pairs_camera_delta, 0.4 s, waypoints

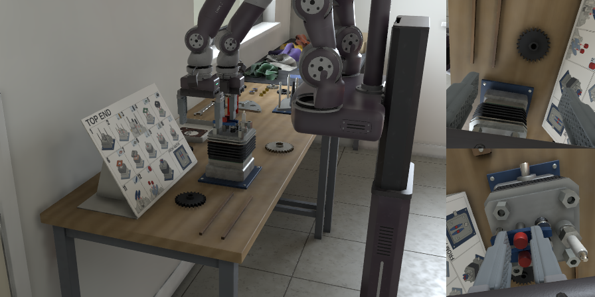R 13 -106 1635, 0 93 36, 94 12 -32, 26. L -61 -75 1434, 1 93 36, -94 -12 33, 94. Base. Camera 694, 0 -93 -36

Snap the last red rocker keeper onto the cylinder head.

R: position x=+3 y=-32 z=-4 | L: position x=+0 y=+0 z=+0 | base forward=+0 left=+0 turn_left=+0.0
